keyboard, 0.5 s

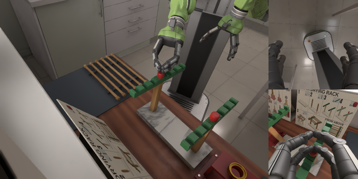R 115 383 479, -29 56 -77, -93 0 35, 0, tips 18 -6 146, 18 6 147, -18 6 146, -18 -6 146. L 403 438 705, -14 99 0, -67 -10 74, 126, tips 18 74 147, 18 -74 147, -18 -74 147, -18 74 147. Base. Camera 652, 4 72 69, 100 -5 0

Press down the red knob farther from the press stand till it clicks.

R> a23 r32 s6 q3 j1 z25 thumb 0 -18 1 index 0 20 2 middle 0 18 2 ring 0 -20 2 L> a1 f1 s2
